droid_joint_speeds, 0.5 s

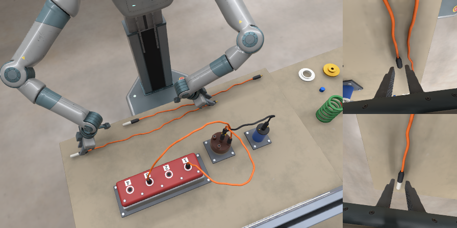R joints 47 60 -85 100 -139 87 -37, 475 -531 47, -1 -51 -86, 100 -2 0, 31. L joints 68 13 -117 96 -115 98 4, 466 164 48, -1 57 -82, -100 -1 0, 31. Torso joints 887. Base. Camera 1050 -188 1260, -43 10 -90, 35 93 -7

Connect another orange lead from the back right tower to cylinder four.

[-0.04, -0.06, -0.02, -0.10, -0.04, -0.04, 0.02, 0.76, -0.05, -0.02, -0.03, -0.08, -0.05, -0.06, -0.03, 0.76, 0.000, 0.000, 0.000, 0.000]
